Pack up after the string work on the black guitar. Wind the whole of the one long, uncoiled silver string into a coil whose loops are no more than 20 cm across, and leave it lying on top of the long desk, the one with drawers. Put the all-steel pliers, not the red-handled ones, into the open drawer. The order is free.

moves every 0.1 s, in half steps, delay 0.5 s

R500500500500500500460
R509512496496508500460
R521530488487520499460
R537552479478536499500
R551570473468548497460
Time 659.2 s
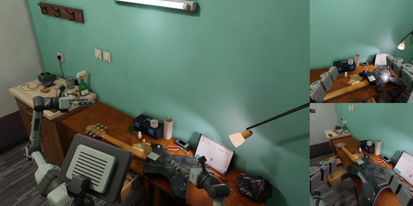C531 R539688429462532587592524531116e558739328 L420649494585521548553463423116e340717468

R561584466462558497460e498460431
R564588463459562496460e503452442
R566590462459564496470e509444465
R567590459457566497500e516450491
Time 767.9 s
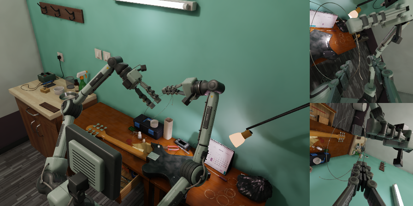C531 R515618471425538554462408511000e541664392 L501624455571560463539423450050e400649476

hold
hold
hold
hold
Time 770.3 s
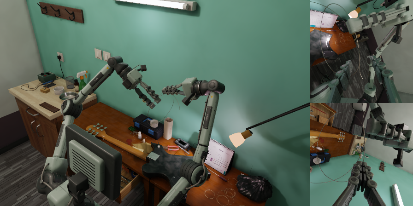C531 R515618471425538554462408511000e541664392 L501624455571560463539423450050e400649476

hold
hold
hold
hold
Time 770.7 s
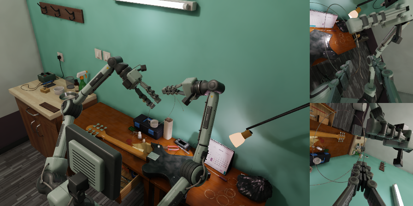C531 R515618471425538554462408511000e541664392 L501624455571560463539423450050e400649476

hold
hold
hold
hold
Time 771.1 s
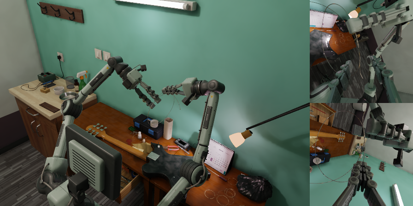C531 R515618471425538554462408511000e541664392 L501624455571560463539423450050e400649476

hold
hold
hold
hold
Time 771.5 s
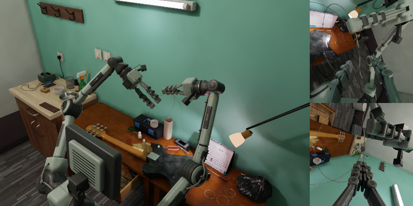C531 R515618471425538554462408511000e541664392 L501623455571560463539423450050e400649476

hold
hold
hold
hold
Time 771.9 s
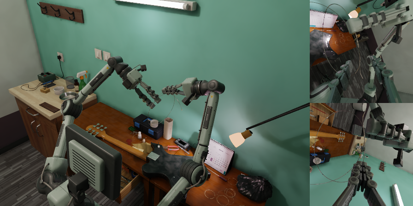C531 R515618471425538554462408511000e541664392 L501624455571560463539423450050e400649476

L498500501498502491500
L498500501497504480490
L497504502493508468500
L495504504493512458480e452570536
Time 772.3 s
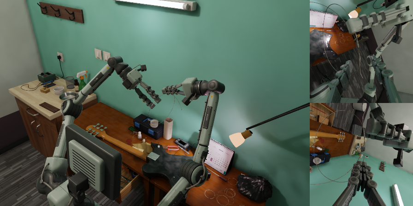C531 R515618471425538554462408511000e541664392 L501624455571560463539423450050e400649476

R500500500 L495504504492514453500
L494504502492516453473
L497506502492518456500
L498504504493520458487
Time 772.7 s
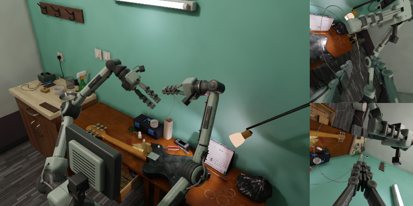C531 R515617471425538554462408511000e541664392 L501624455577548459526417451050e395656480

L498502504495516466500
L500502503496512475483
L500502500
hold
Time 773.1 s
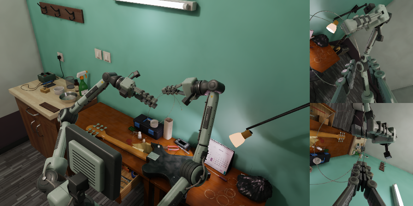C531 R515617471425538554462408511000e541664392 L500625456584518448490412454022e388674487

L499500498500502500500
hold
L500500500500500500500
hold
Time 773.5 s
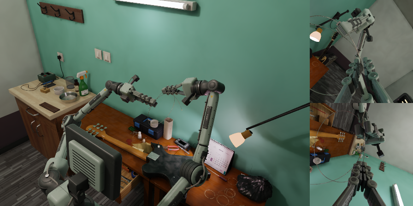C531 R515618471425538554462408511000e541664392 L500625456580500441470414459001e390685489

hold
hold
hold
hold
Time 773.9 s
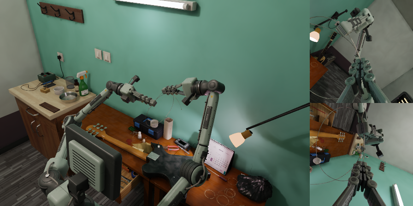C531 R515618471425538554462408511000e541664392 L500625456580500440469414459000e390685489

hold
hold
hold
hold
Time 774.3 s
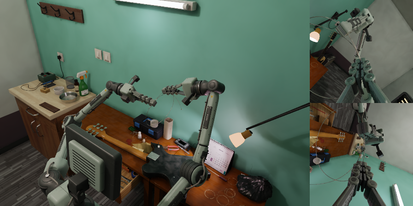C531 R515618471425538554462408511000e541664392 L500625456580500440469414459000e390685489

hold
R500500500499502498520
hold
R500500500500500500500
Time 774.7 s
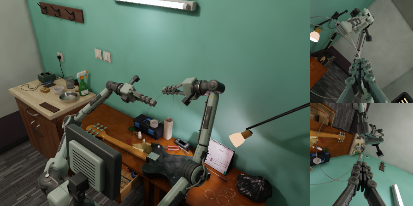C531 R515618471425538554462408511000e541664392 L500625456580500440469414459000e390685489

hold
hold
hold
R505498496
R519490486
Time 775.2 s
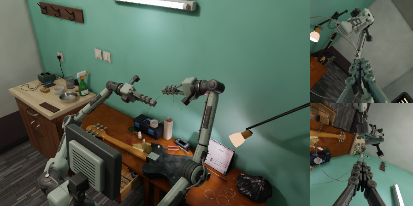C531 R515617471426538555461409512003e541664392 L500625456580500440469414459000e390685489

R530484477
R532482476
R524486482
R513494490
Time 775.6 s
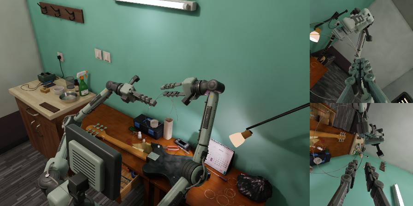C531 R515618471425538555461408511020e541663392 L500625456580500440469414459000e390685489

hold
R500500500
hold
hold
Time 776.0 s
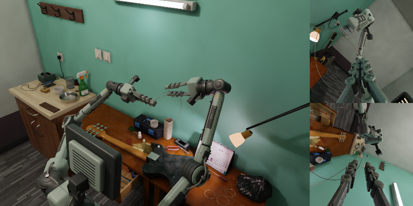C531 R521614466425538555462408511020e541659389 L500625456580500440469414459000e390685489

hold
hold
hold
hold
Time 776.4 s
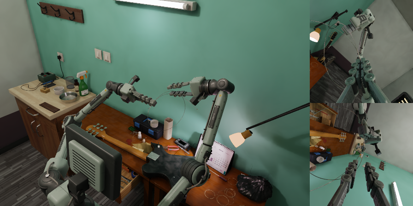C531 R522614466425538555462408511020e541659389 L500625456580500440469414459000e390685489

hold
hold
hold
hold
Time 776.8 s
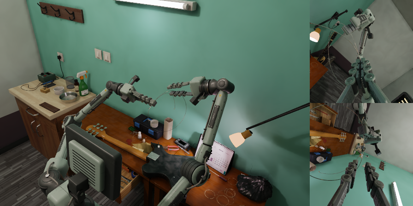C531 R522614466425538555461408511020e541659389 L500625456580500440469414459000e390685489

hold
hold
hold
hold
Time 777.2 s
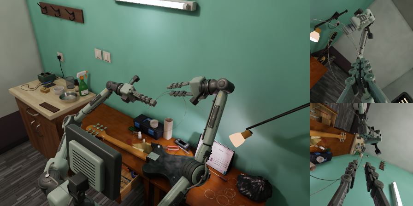C531 R522614466425538555461408511020e541659389 L500625456580500440469414459000e390685489

hold
hold
hold
hold
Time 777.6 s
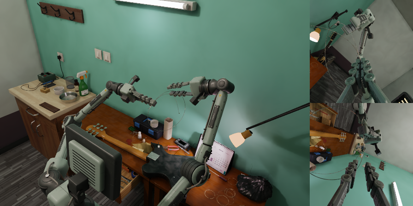C531 R522614466425538555461408511020e541659389 L500625456580500440469414459000e390685489

hold
hold
hold
hold
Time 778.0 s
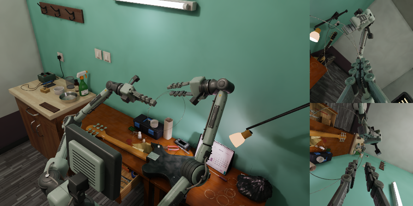C531 R522614466425538555461408511020e541659389 L500625456580500440469414459000e390685489

hold
hold
hold
hold
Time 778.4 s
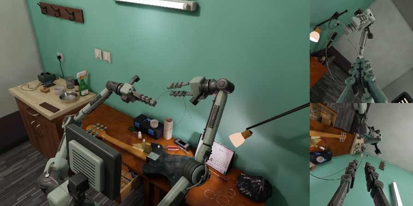C531 R522614466425538555461408511020e541659389 L500625456580500440469414459000e390685489

hold
hold
hold
hold
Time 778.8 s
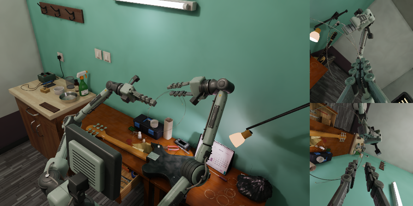C531 R522614466425538555461408511020e541659389 L500625456580500440469414459000e390685489

hold
hold
hold
hold
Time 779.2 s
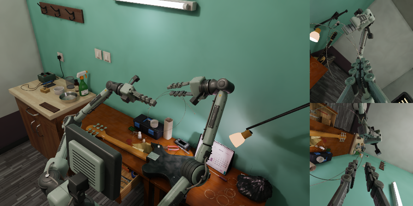C531 R522614466425538555461408511020e541659389 L500625456580500440469414459000e390685489

hold
hold
hold
hold
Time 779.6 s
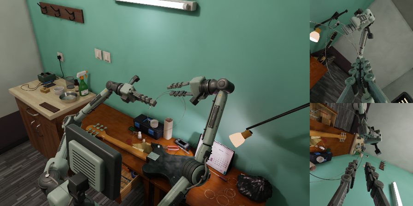C531 R522614466425538555461408511020e541659389 L500625456580500440469414459000e390685489

hold
hold
hold
hold
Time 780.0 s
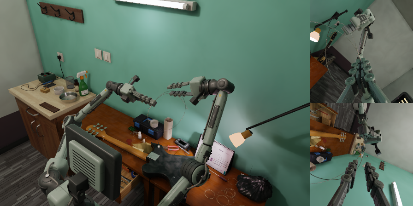C531 R522614466425538555461408511020e541659389 L500625456580500440469414459000e390685489

hold
hold
hold
hold
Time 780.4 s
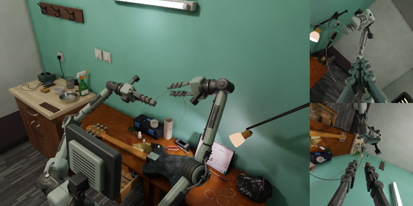C531 R522614466425538555461408511020e541659389 L500625456580500440469414459000e390685489

hold
hold
hold
hold
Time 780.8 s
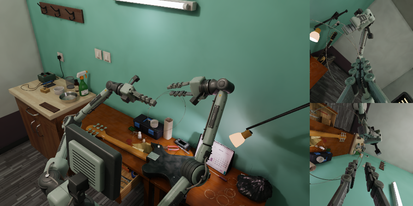C531 R522614466425538555461408511020e541659389 L500625456580500440469414459000e390685489

hold
hold
hold
hold
